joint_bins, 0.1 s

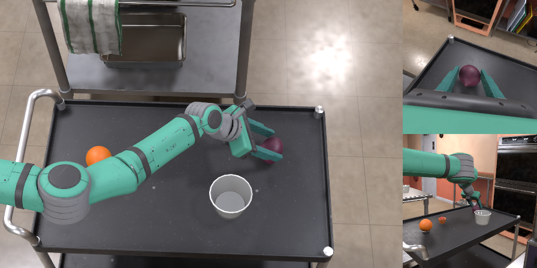R joints 85 87 -106 63 59 -42 -126, 570 -762 910, 38 -57 -73, -83 -55 0, 66. Camera -326 -907 2449, 48 19 -86, 36 -93 0

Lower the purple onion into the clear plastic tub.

129 129 129 130 129 127 128 125
